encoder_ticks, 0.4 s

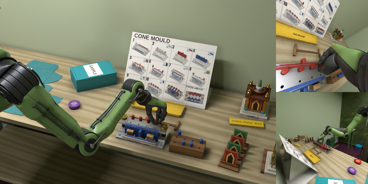R joints 24 18 93 -83 12, 588 -322 84, -5 -15 -99, 96 -29 0, 7, tips 15 35 124, 24 56 125, 6 58 125, -10 41 61. Torso joints 719. Base. Camera -489 -1147 1180, 62 54 -57, 66 -75 1
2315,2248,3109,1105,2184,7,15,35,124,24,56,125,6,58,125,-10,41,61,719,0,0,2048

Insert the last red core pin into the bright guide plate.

2315,2248,3109,1104,2184,11,15,32,125,24,58,126,6,61,125,-10,41,61,719,0,0,2048
